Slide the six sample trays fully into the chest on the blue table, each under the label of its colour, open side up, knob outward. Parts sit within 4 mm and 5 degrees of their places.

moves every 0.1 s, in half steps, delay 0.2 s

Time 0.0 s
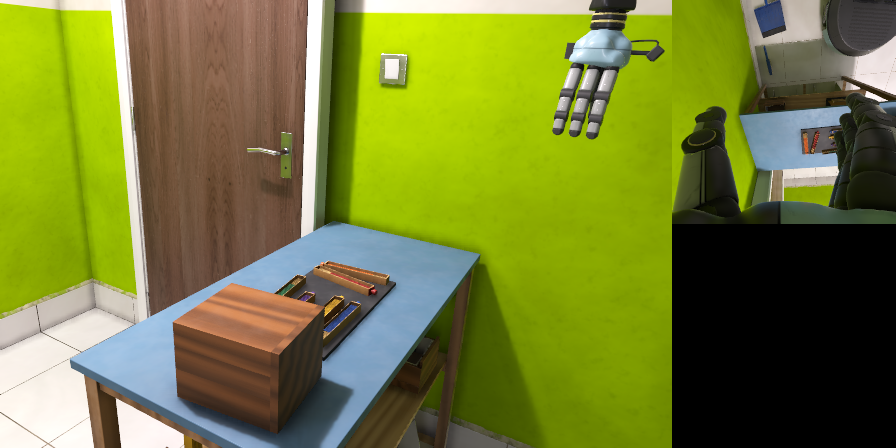C520 R629530502500600499440500420152t500408676i530590678m500590678r470590678e632378423

hold
R494500499500506500500t500503500i500497500m500497500r500497500
R485500499500514500500t500507500i500493500m500493500r500493500
R466500496500530500500t500510500i500490500m500490500r500490500
R447502494500548500500t500510499i500490499m500490499r500490499
R428504491500566500500t500509499i500490499m500490499r500490499
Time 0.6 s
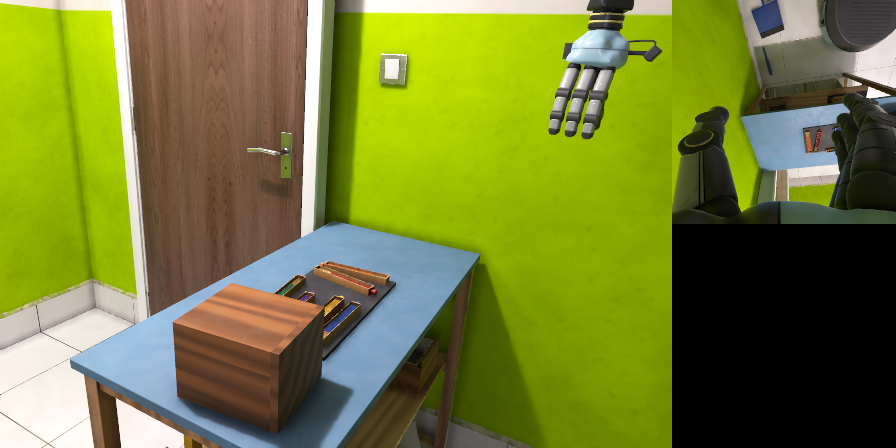C520 R626530502500600499432500427144t500415677i530582679m500582679r470582679e628377423

R416506489500576500500t500507500i500490500m500490500r500490500
R409504490500582500500t500507500i500490500m500490500r500490500
R407504489499584502500t500507500i500490500m500490500r500490500
R410504488499586502500t500507500i500489500m500489500r500489500
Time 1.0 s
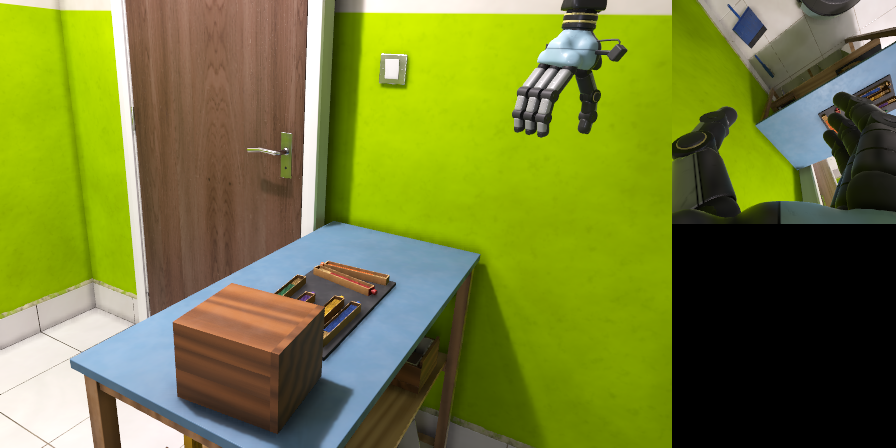C520 R610532500500600500404500471122t500424676i530570678m500570678r470570678e612375425

R410504488500586500500t500508499i500489500m500489500r500489500
R409504490498584499500t500508499i500489500m500489500r500489500
R407506489497584501500t500509500i500489500m500489500r500489500
R410506488499586502500t500509500i500495500m500495500r500495500
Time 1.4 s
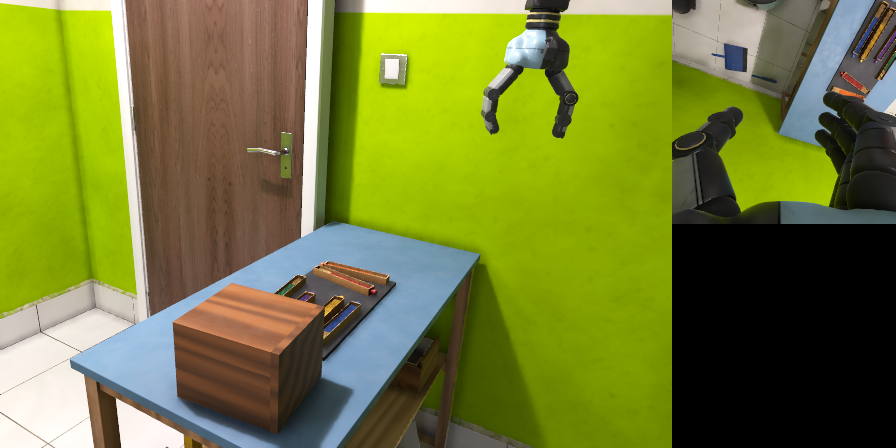C520 R591532498500600500405500532099t500433676i530556678m500556678r470556678e593374424

R410506488500586500500t500510500i500495500m500495500r500495500
R408504487500584500500t500510500i500496500m500496500r500496500
R407504489500584500500t500510500
R409504490500584500500t500502500i500497500m500497500r500497500e395516477
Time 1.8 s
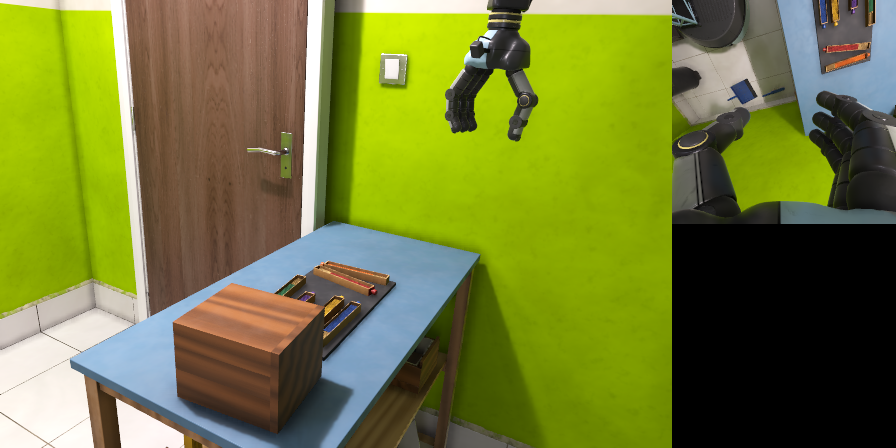C520 R572533495499600500442500581082t500444676i530549678m500549678r470549678e573375422

R410504488500584500500t500509500i500493500m500493500r500493500
R408506487500584500500t500502500i500499500m500499500r500499500
R408506487500586500500t500503500i500499500m500499500r500499500
R409506490500586500500i500503500m500503500r500503500
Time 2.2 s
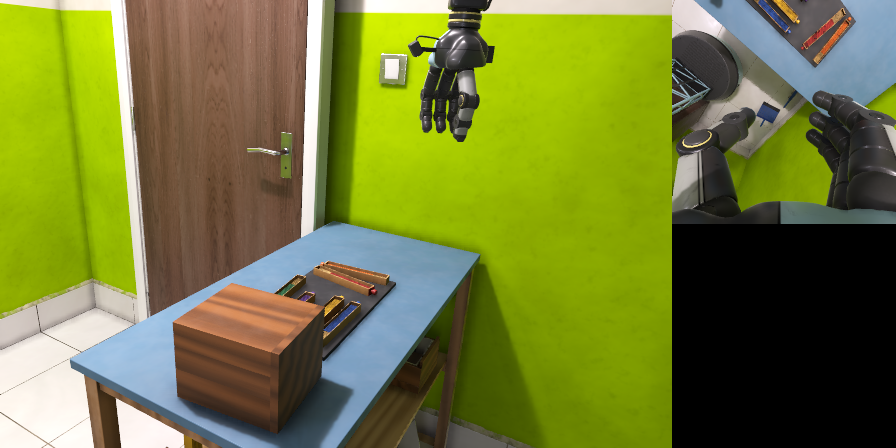C520 R554534493500600500499500600069t500451676i530544678m500544678r470544678e552379416

R409506490500584500500i500502500m500502500r500502500
R411504489499584502500
R412504487499582502500
R415504491500582500500
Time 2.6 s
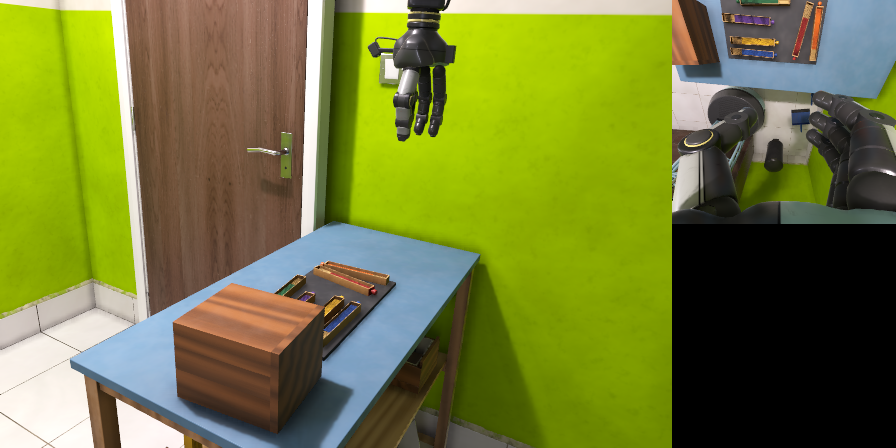C520 R535535491500600500557500582072t500451676i530546678m500546678r470546678e534385409

R414508488498580499500
R413506490500580500500
R416506489500580500500
R418504490500578500500e435544456
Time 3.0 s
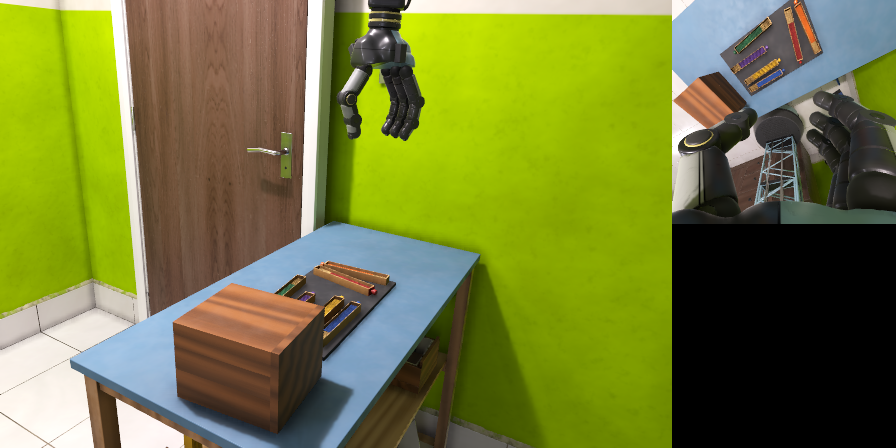C520 R517536489500600500593500537072t500451676i530546678m500546678r470546678e519393401

R418504490500576500500e440546459
R422506490500572500500e447544462
R436506490500562500500e459536470
R452504494502548501500e471528478
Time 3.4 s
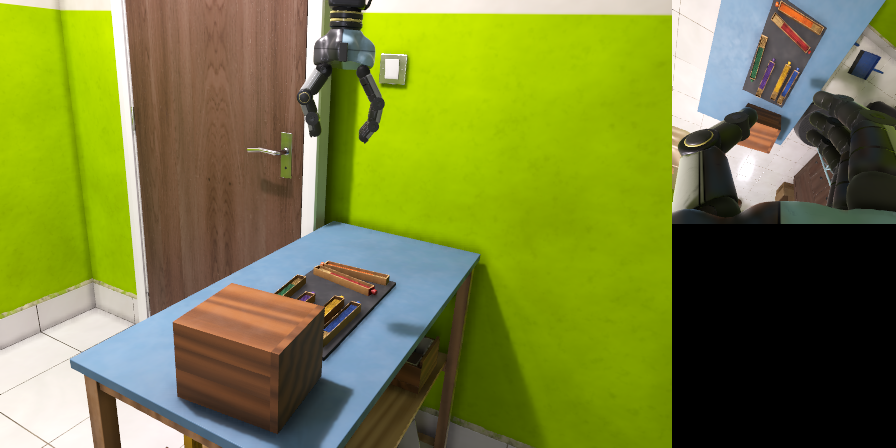C520 R501537487501600500598499483072t500451676i530546678m500546678r470546678e506402393

R468500497501532503500e482516487
R481502497499518502500e490510493
hold
R497500501500502500500
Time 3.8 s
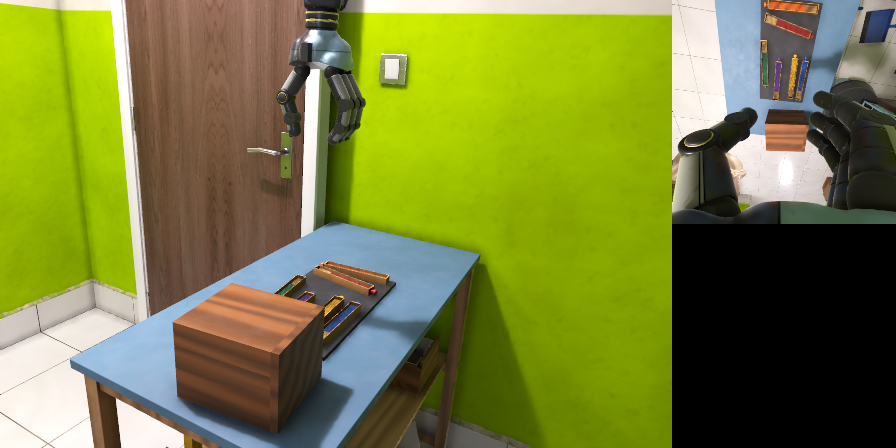C520 R493538486500600500591500458072t500451676i530546678m500546678r470546678e502406389

hold
hold
hold
hold
hold
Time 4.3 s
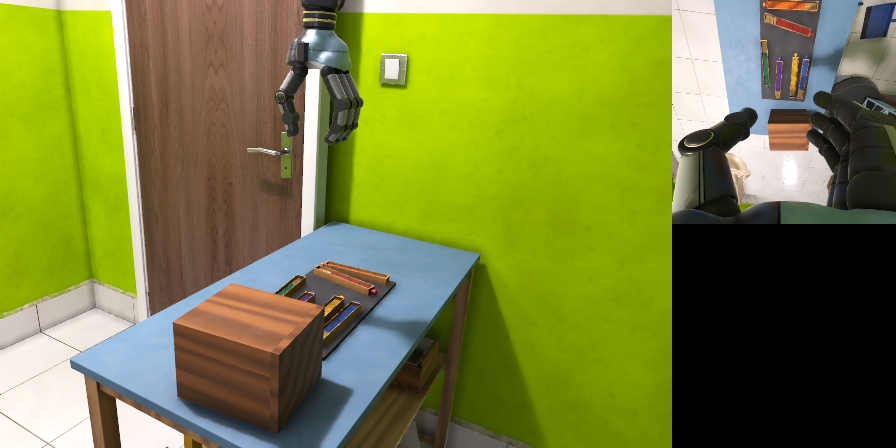C520 R492538486500600500590500457072t500451676i530546678m500546678r470546678e501407389

hold
R501506498e500504500
R502514501e500512500
R502522501e500522500
R500528500e501530498
R500536500e501538498
